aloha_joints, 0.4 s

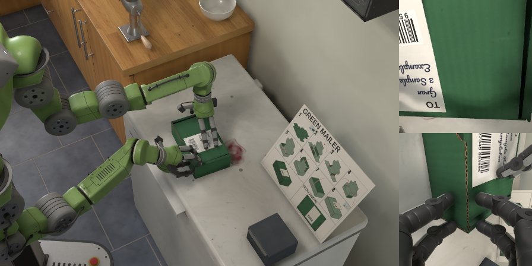R joints -47 -11 69 43 -2 -65 43, 552 203 67, 68 33 -66, 59 29 75, 22, tips 19 -19 147, 18 19 146, -18 20 147, -18 -19 147. L joints 22 17 64 19 52 -125 -49, 583 364 53, 5 -14 -99, -31 94 -15, 126, tips 18 94 133, 18 -96 133, -18 -97 132, -18 94 134. Torso joints 699. Base. Camera 595 -882 1623, -1 62 -79, 100 5 2
[0.387, 0.297, 1.125, 0.326, 0.912, -2.177, -0.854, 1.00, 0.018, 0.094, 0.133, 0.018, -0.096, 0.133, -0.018, -0.097, 0.132, -0.018, 0.094, 0.134, -0.813, -0.187, 1.198, 0.748, -0.027, -1.132, 0.745, 0.18, 0.019, -0.019, 0.147, 0.018, 0.019, 0.146, -0.018, 0.020, 0.147, -0.018, -0.019, 0.147, 0.699, 0.000, 0.000, 0.000]

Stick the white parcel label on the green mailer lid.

[0.379, 0.074, 1.315, 0.400, 0.949, -2.249, -0.800, 1.00, 0.018, 0.094, 0.133, 0.018, -0.094, 0.134, -0.018, -0.093, 0.134, -0.018, 0.094, 0.134, -0.812, -0.183, 1.197, 0.737, -0.022, -1.131, 0.744, 0.17, 0.018, -0.018, 0.147, 0.018, 0.019, 0.146, -0.018, 0.009, 0.144, -0.018, -0.019, 0.147, 0.698, 0.000, 0.000, 0.000]
